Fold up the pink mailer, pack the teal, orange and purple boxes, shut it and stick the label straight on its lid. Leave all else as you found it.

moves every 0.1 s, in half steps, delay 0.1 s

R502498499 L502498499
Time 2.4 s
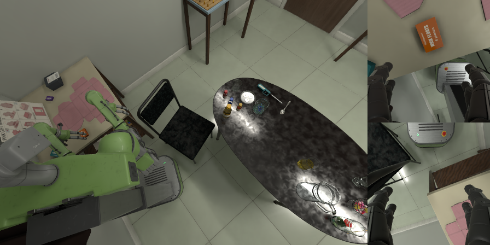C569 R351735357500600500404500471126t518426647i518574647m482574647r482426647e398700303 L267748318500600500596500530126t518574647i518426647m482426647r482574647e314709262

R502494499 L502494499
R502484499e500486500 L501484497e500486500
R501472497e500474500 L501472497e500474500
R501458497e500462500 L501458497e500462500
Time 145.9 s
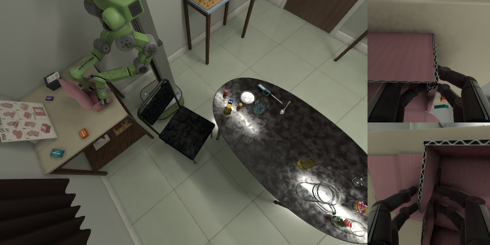C569 R258768442482596519565527429034t518472647i518523643m482521643r482472647e311709495 L298763398461587469562500422002t518512644i518493643m482493642r482512644e392718447

R511476494491506491500i500535505m500536504
R511436494482510483500i500534504m500536503 Li500525485r500464476
R507404496479510482500i500517500m500514500 L497498503
R509392491477506480500i500482499m500482499e487458506
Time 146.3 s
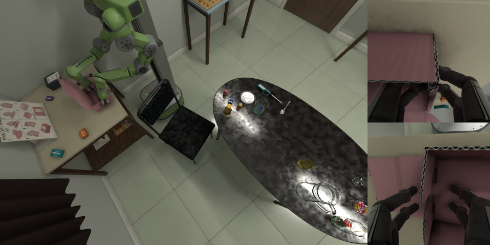C569 R260762441488598514564518425064t518472647i518553649m482552648r482472647e311706496 L298763397461587469562500422002t518512644i518493643m482494642r482512644e392718447

R522414465477502482500i500474499m500474499
R534440438480498485500i500476499m500478499
R544466416485496488500i500487499m500488499
R547484406488496489500i500494499
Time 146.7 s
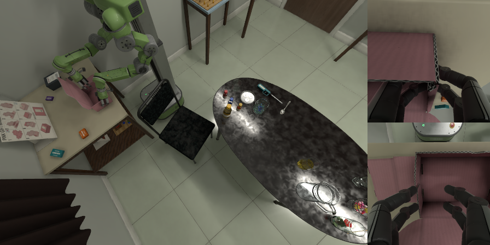C569 R264745434500600498563498423045t518472647i518534648m482533647r482472647e308699495 L297763398461587469562500421003t518512644i518493643m482494642r482512644e392718447

R548492404489498491500
R549492406489498491500
R551498407489496491500
R551508411489496491500 Li500525486m500534472
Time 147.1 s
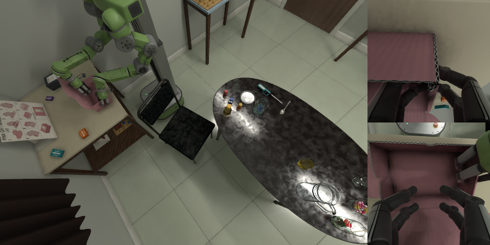C569 R274742414507599491564488424040t518472647i518528647m482528647r482472647e307695485 L297763397461587469562500421003t518512644i518493643m482494642r482512644e392718447

R544522429489498493500
R534528451490498495500
R520522477
hold
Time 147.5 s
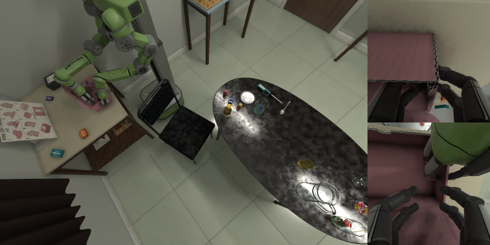C569 R283746398513598486565481427040t518472647i518528647m482528647r482472647e307695477 L297763397461587469562500421003t518512644i518493643m482494642r482512644e392718447

hold
hold
hold
hold
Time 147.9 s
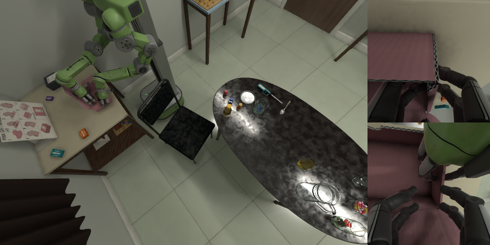C569 R284747397513598484565479427040t518472647i518528647m482528647r482472647e308696476 L297763397461587469562500421003t518512644i518493643m482494642r482512644e392718447

Lt500485493i500517492m500529478r500472484
Lt500490496i500510496m500523484r500478489
Lt500493498i500506499m500519488r500482492
Lt500495498i500504499m500516490r500485493
Lt500496499i500503500m500513493r500487495
Lt500498499i500502499m500511494r500489495
R503500501 Lt500499499i500501499m500509495r500490496
R505510503500506500500 Lt500499500i500501499m500508496r500491497
R507520502500510500500 Lt500499500
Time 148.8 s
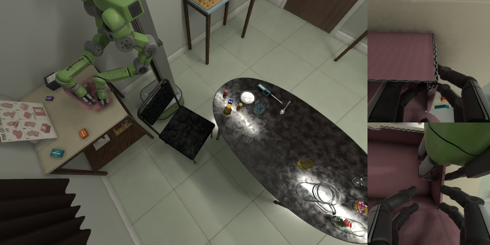C569 R284747397513598484565479427040t518472647i518528647m482528647r482472647e308696476 L297763397461587469562500421006t518513644i518491644m482492642r482512644e392718447

R505524503502508499500 Li500501500
R503518501
R501518502 Lm500508497r500491497
R501524504500500500500 Lt500499500
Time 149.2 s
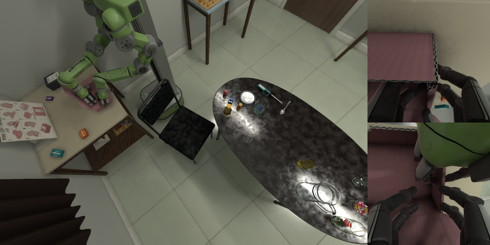C569 R285750397513598484562479424038t518472647i518526646m482529647r482472647e308697477 L297763397461587469562500421007t518514645i518491644m482492643r482512645e392718447

R499530504i500503501 Lr500492497
R499534504i500504502m500498500 Lm500508496
Ri500505502 Lt500500499
Ri500506503m500496500 Li500501499m500507496
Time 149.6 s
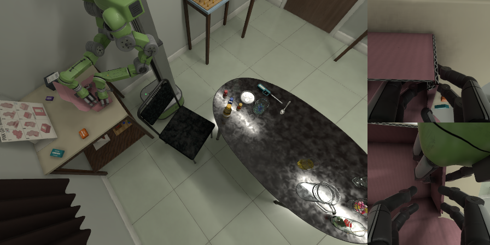C569 R285751396514597481562477425036t518472647i518524644m482531647r482472647e308698477 L298763398460586469562500421007t518514645i518490645m482492643r482513645e392718447

Ri500507504m500495500
R502528506m500494500 Lt500499500
Ri500508505
Ri500509505m500493499
R502524506i500510506
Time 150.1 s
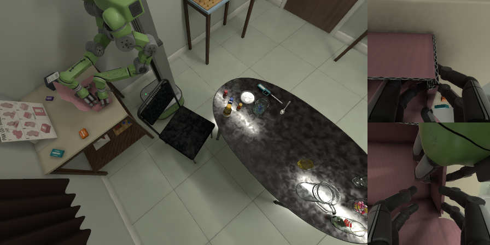C569 R285751396514597481562476425036t518472647i518525644m482531647r482472647e308698477 L298763398460586469562500421008t518514645i518490644m482492643r482513645e392719447

R502504506m500492499
R502484506508502504500i500511506
R501480502514506510500i500511504m500490498
R500484500518508515500i500510502
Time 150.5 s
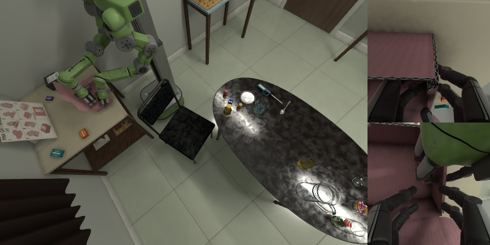C569 R284750397514598483561478424038t518472647i518527648m482529647r482472647e308697477 L297763397461587469562500421007t518514645i518491644m482492643r482513645e392719447

R501498502515506512500i500500498m500501500
R501512504i500494497m500505501
R499518504i500493497
R499516504i500494498
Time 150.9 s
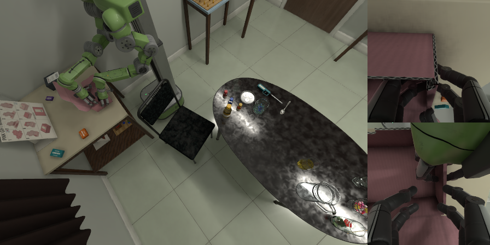C569 R284750397507599492559489420045t518472647i518533649m482525646r482472647e309694473 L297763397460587469562500421007t518514645i518490644m482491643r482512645e392718447

R499520504i500493498
R499526504i500492498
R497528505i500491499m500504501
R498532507i500490500m500506502
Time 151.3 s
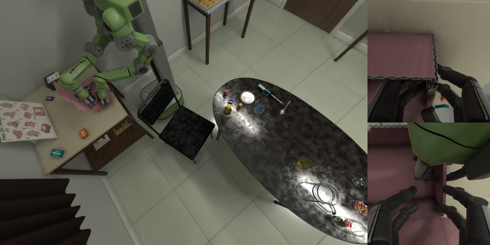C569 R284751396507599490559488420045t518472647i518533646m482523645r482472647e309695473 L297763397460586469562500421007t518514645i518490644m482491643r482513645e392718447

R498532507i500489500m500508502
Rm500509503
Ri500488500m500510503
Ri500487500m500511503
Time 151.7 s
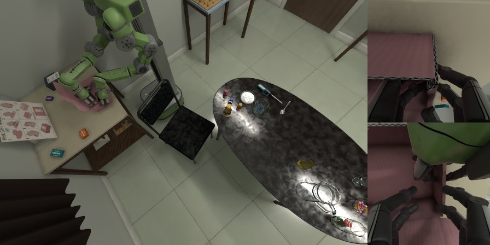C569 R284751396508599489559486421044t518472647i518533646m482523645r482472647e309696474 L298763398460586469562500421007t518514645i518490644m482491643r482513645e392718447

Ri500486500m500512503
Ri500485500m500513503
R496528508i500484500m500514504
R496510508i500483500m500515504
R498492507508496506500t500504500i500493501m500506503r500503500
R498488507504478507500t500506500i500497499m500497501r500506500
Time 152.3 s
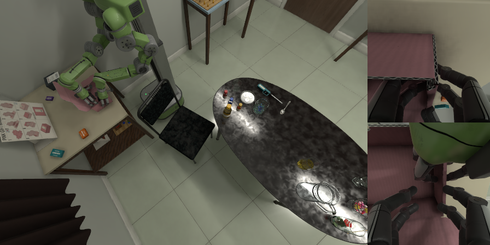C569 R284751397509599489559486420045t518472647i518534648m482525646r482472647e308695474 L297763398460586469562500421007t518514645i518490644m482491643r482513645e392719447

R498486507503460508500t500506500i500498498m500494500 Lt500497499i500505498m500503500r500493497
R499486509502450506500t500506500i500499498m500492499r500506500
R498486507501448504500t500506500m500493499r500506500 Lm500504499
R497486505499448504500t500506500m500493500r500506500 Li500504498
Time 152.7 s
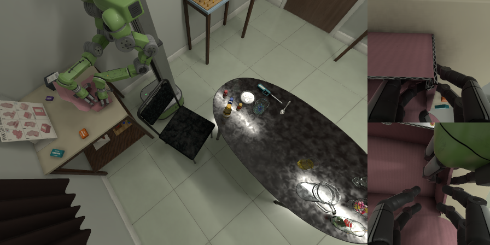C569 R283748398507600493576491436037t518479647i518532647m482521647r482478647e309694473 L297763397460587469562500421006t518513645i518491644m482491643r482512645e393719447

R497490503499448504500t500506500m500494500r500506500 Lt500499499m500505498
R499490503501448504500t500506500m500494500r500506500
R501492502501448504500t500506499m500494499r500506499
R502494499499448504500t500506499m500494499r500506499
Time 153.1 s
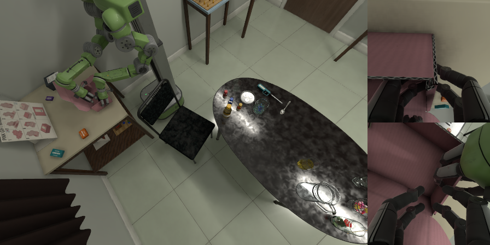C569 R283746398506600496595493469030t518487647i518533646m482514647r482485647e308694471 L297763397460587469562500421006t518513644i518491644m482491643r482512645e393718447

R503496497499450504500t500505500m500494500r500505500
R505496496499450504500t500504500m500495500r500504500
R505498496501450504500t500504500m500495500r500504500
R506500494501448504500t500503500r500505500
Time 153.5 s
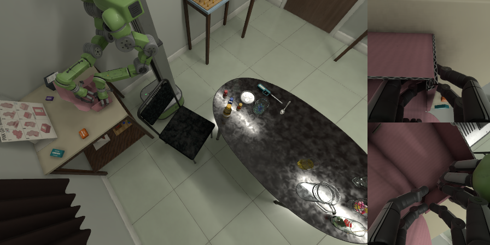C569 R283745397504600498600496505023t518493647i518533646m482507647r482491647e308694470 L297763397460587469562500421006t518513644i518491644m482491643r482512645e393718447

R506502492499448504500t500507497i500488498m500489495r500511495
R508502491499448504500t500501500i500498500m500498499r500503499
R508502493499450504500i500496501m500498500r500503500
R506500494499458503500i500497501
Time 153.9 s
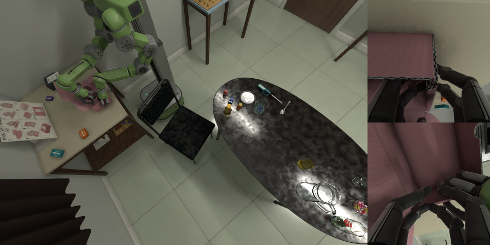C569 R284746396502600500591498542012t518499645i518526646m482505647r482493647e309695467 L297763397460587469562500421006t518513644i518491644m482491643r482512645e393718447

R505502496501468502500
R501500497501482502500i500495500r500503499 Lm500505498
Ri500495500
Ri500495500
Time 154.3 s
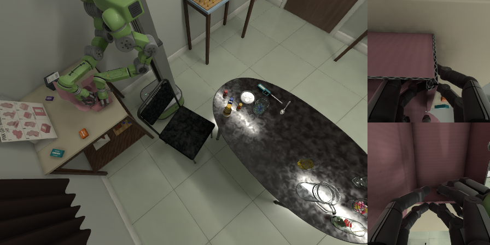C569 R285746394500600500578500562011t518496646i518524647m482507648r482493648e310696466 L297763397460586469562500421006t518513644i518491644m482491643r482512645e393718447

R501498504i500495500
Ri500495500
R501500502i500495500 Li500503499
R501510502i500495500e500514500 Le497498499
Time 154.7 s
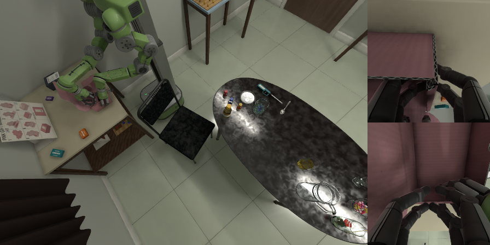C569 R285746394500600500578500563006t518496646i518519647m482507648r482493648e310696466 L297763397460587469562500421006t518513644i518491644m482491643r482512645e393718447

R501520502i500495500
R501522504i500495500 Lm500506498
R501518502i500495500
R501524504i500495500
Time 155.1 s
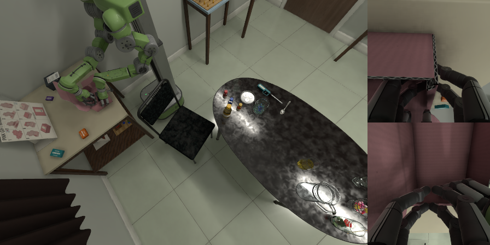C569 R285748394500600500578500563001t518496646i518513647m482507648r482494648e310698466 L297763397460587469562500421007t518513644i518491644m482491643r482512645e393718447

R501528504i500494500
R501534504i500494499 Lr500492497
R501538504t500508496i500487494m500486494r500514494 Lm500505497
Rt500513493i500482490m500480490r500519490
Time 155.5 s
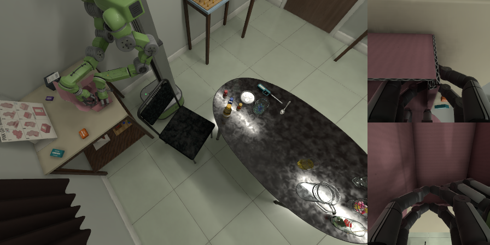C569 R285749394500600498578501563000t518495647i518509648m482507647r482494647e310699466 L298763398460586469562500421007t518514644i518491644m482492643r482513645e392718447

R500536506t500506497i500493496m500491497r500509497
Rt500503499i500497498m500495499r500504499 Lt500499500
Rt500502499
Rm500496499r500503499
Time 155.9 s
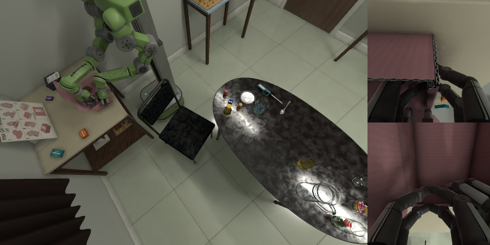C569 R285750393500600498578501563000t518496646i518508646m482506645r482496645e310700466 L298763398460586469562500421007t518514644i518491644m482491643r482513645e392718447

Ri500496498
Rr500502500
Rm500497500
hold
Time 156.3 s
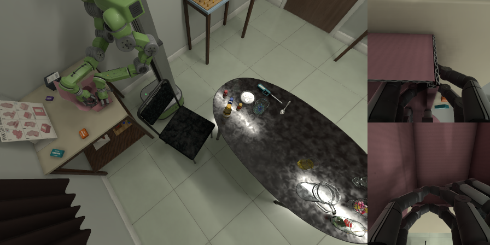C569 R285750393500600498578501563000t518496646i518509646m482506644r482495644e310700466 L298763398460587469562500421007t518514645i518491644m482491643r482513645e392718447

Rr500501500 Lt500496498i500506497m500509495r500488495
R503532508m500498500 Lt500487494i500519490m500521488r500476487
Rr500500501 Lt500477488i500531480m500533477r500463476
R502518506 Lt500478488i500531480m500533477r500463476
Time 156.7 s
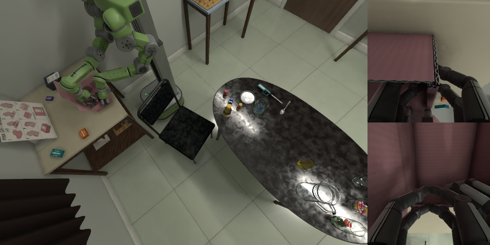C569 R285750394500600498578501563000t518496646i518509646m482506643r482495643e310700466 L298763398461587469562500421004t518512644i518492643m482492642r482512644e392718447

R502500506m500499501 Li500530480r500464476
R502484506504500501500m500499501r500500501 Lm500532477
R502470506 Lt500483491i500525485m500527482r500470482
R501470504t500502499 Lt500493497i500510495m500512494r500488494
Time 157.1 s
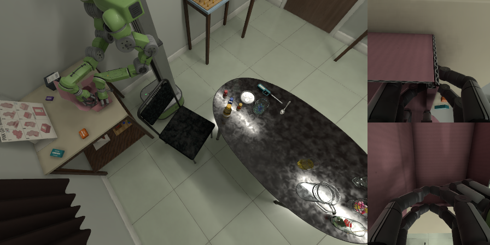C569 R285748394500600500578500563000t518496646i518509646m482508645r482494645e310699466 L297763397461587469562500421003t518511644i518492643m482492642r482511644e392718447

Lt500501500i500500501m500500501r500500501
Ri500497498 Li500499500m500499500r500501500
Rr500502499 L501498502
Rm500497500 Li500501499m500501499
Lr500498499
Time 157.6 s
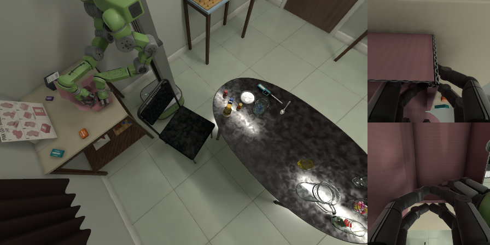C569 R285746394500600500578500563000t518496646i518509646m482507645r482493645e310697466 L297763397460587469562500421007t518514644i518490644m482490643r482514645e393718447

Ri500496499 Lm500502499
Rm500497499 Li500502499
Rr500503500 Lt500498499m500503499
Lr500497499
Rr500503499 Li500503499
R501498504 Lm500503499
Lr500497499
Rr500503499 Lt500498499r500496499
Li500503499m500504499
Lt500497499
R496496514500510500500t500500499i500497499m500498499r500502499 Lt500503499i500497499m500497499r500502499
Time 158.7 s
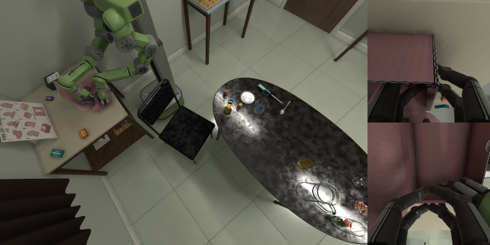C569 R285746394500600500578500562000t518496646i518509646m482507646r482493646e310697466 L297763397460587469562500421007t518513644i518491644m482491643r482513645e393718447

R484490535499530498500t500493500i500503500m500506500r500495500 L501498502t500513501i500485501m500486501r500511500
R476486554498546494500t500485500i500511500m500514501r500486501 Lt500517502i500481502m500482502r500514501
R472484562500554494500t500483501i500514501m500517501r500483501 Lt500511503i500484503m500484503r500513502
R472486562500554494500t500488501i500511501m500513501r500487501 Li500492502m500492503r500507502
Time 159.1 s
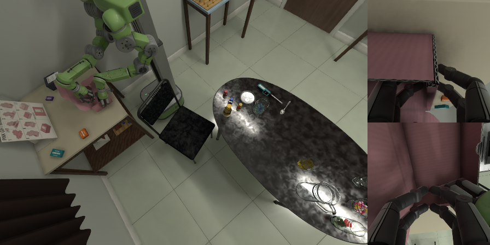C569 R282744400502600499588499547006t518489646i518511646m482511646r482489646e309697471 L297763397460587469562501421028t518524645i518480644m482481644r482521645e393718447

R473488559500554494500t500495500m500506500 L501498502t500499501
R473492559500554494500m500501500r500498500
R472494560501554496500
R470496563503554495500i500500499m500499500r500501500 L501498502
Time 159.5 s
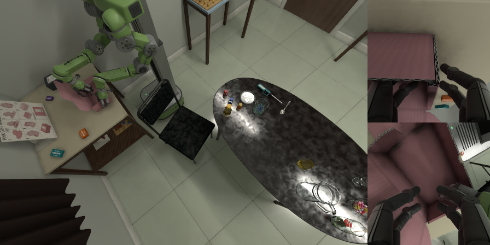C569 R277742412505600497599495509028t518478646i518522647m482523646r482477647e308696481 L297763397460587469562500421039t518528647i518472646m482472647r482528647e393718447

R472496560502554493500t500501500
R472498560500554494500i500499500m500499500
R472500560501552496500r500501500e499508540 Le498498501
R472500560501552496500m500499500r500501500e500516538 Le500496500
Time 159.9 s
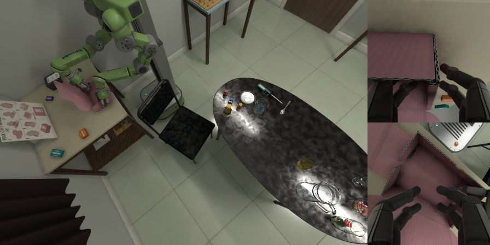C569 R271741425508600494595491470027t518479646i518522646m482522646r482477647e307696491 L297763397460587469562500421039t518527647i518472646m482473647r482528647e392718447

R472500560500554494500r500501500
R472500560500554494500
R472500560500554494500
R476498548501544496500
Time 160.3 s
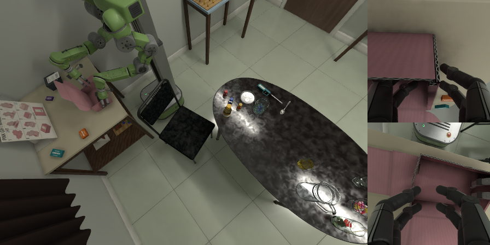C569 R264741437509599491576487437026t518479646i518521647m482521646r482478647e308698499 L297763398460587469562500421039t518527647i518472646m482473647r482528647e393718447

R488498527
R499500509500506500500
R503500501
hold
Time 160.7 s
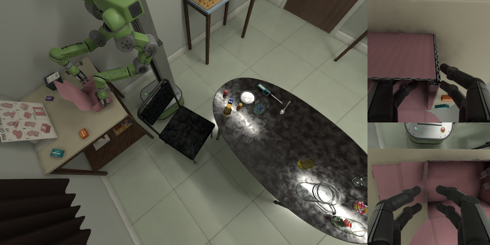C569 R261741443509599488562485423026t518479646i518521647m482521646r482478647e309698503 L297763398460587469562500421039t518527647i518472646m482473647r482528647e392718447

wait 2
L503498501
hold
L503498501
hold
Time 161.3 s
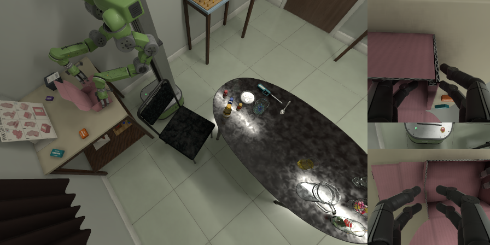C569 R261741443509599489562486423026t518479646i518521647m482521646r482479647e309698503 L298763398460587469562500421039t518527647i518472646m482473647r482528647e393718447

hold
R480502534488500489500e490520520 L504472505509500489500t500503500i500498500m500498500r500502500
R458506569474500479500e477536537 L508446506518500477500t500504500i500497500m500496500r500503500
R445508588466500473500e470532544 L504430505522500472500e430468468
R445510588466500473500e465514539 L499432503522500472500e420472461
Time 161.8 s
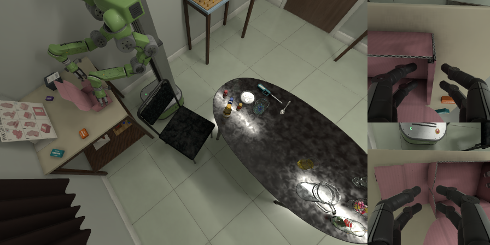C569 R256742452518596477560471425026t518479646i518521647m482521646r482479647e307702507 L299756398469592476562501421044t518530647i518470646m482470647r482530647e388715445

R446518584468500473500e457504535 L484440501522500472500m500499500e407468455
R446526577468500473500 L465452503523500469500
R446536571468500473500 L439478514522500472500e388452455
R449544568468500475500e434494530 L422504524519502475500e391462463
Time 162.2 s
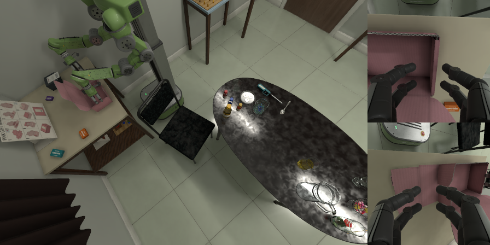C569 R245746468536582455551442436026t518479646i518521647m482521646r482479647e298703515 L294746400489599492562500422046t518531647i518469646m482469647r482531647e371707437

R462552551475502481500e445498525 L430542525513502483500
R477554533484502489500e461514517 L450568521508500493500e461502490
R496550514 L475582513
R504532501 L489572506
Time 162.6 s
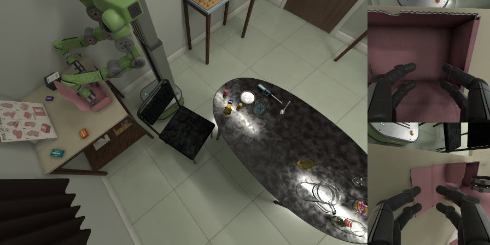C569 R237757477546568442542426447026t518479646i518521647m482521646r482479647e286704520 L281756405501600501562500421046t518531647i518469646m482469647r482531647e353703432

R507518496501500502500 L496564501499500503500
L500554500
R502500499 L500540500
L501530502
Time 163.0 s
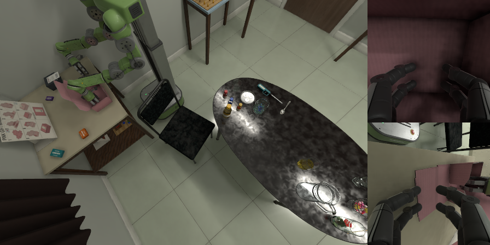C569 R238760477546568442542427447026t518479646i518521647m482521646r482479647e286707520 L280768405500600500562500421046t518531647i518469646m482469646r482531646e352708432

L504526501
Li500499501
hold
Lm500498501
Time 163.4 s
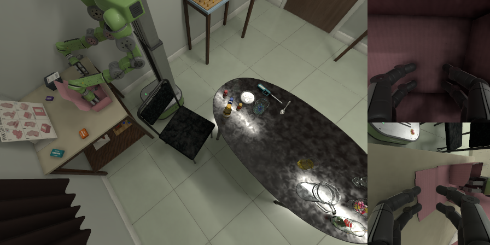C569 R239760477545568442543427447026t518479646i518521647m482521646r482479647e286707520 L279768405499600499562500421046t518532646i518470646m482470646r482532646e352709432

R499500498 Lr500499501
Lt500499501
R499500496 Li500498502
R498500494 Lm500497501
Lr500499501
Lt500499500
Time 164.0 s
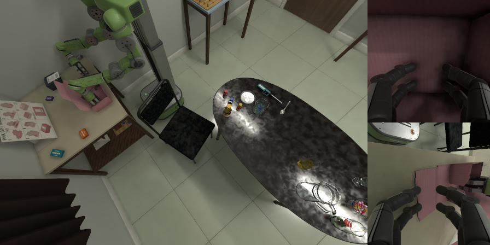C569 R238760477545568442543427447026t518479646i518521647m482521646r482479647e285707520 L279768405500600499562500421046t518531647i518469646m482470646r482531646e351709432

Lm500497501
Li500498502
R501512496
R504530492 Lr500499501
R505536490 Lm500497501
R505524490 Li500497502
